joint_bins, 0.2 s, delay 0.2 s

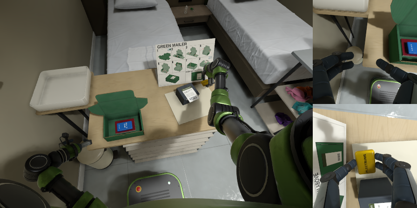R joints 24 37 53 22 -54 135, 704 -480 78, 3 -12 -99, -98 -20 -1, 39, tips 0 -26 144, 12 29 147, -12 30 146. L joints 47 -20 125 53 -103 43, 398 346 125, 64 7 -76, 4 -100 -7, 46, tips 0 33 130, 12 -31 130, -12 -31 131. Torso joints 693. Base. Head -10 58. Camera 102 -13 864, 52 -9 -85, -17 -98 0

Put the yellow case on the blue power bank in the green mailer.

124 102 174 134 105 125 49 128 128 128 128 128 128 128 128 128 128 128 128 128 128 128 94 128 128 128 128 128 128 128 128 128 128 128 128 128 128 128
